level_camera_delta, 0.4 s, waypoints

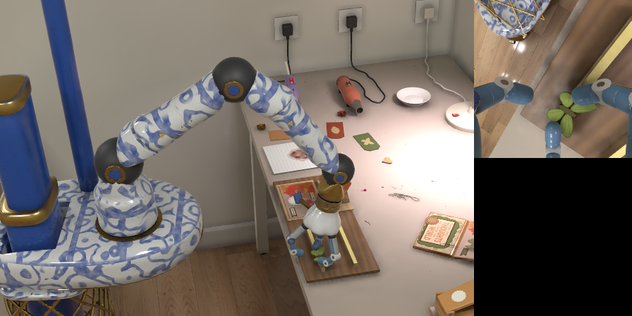R 107 1259 1470, -25 97 -4, 96 25 16, 44, tips 0 -30 132, 25 15 132, -26 15 132. Base. Camera 1292, -3 55 84, 100 6 0

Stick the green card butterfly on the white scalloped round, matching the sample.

R500498499500500500505t500498502i503501502m497501502
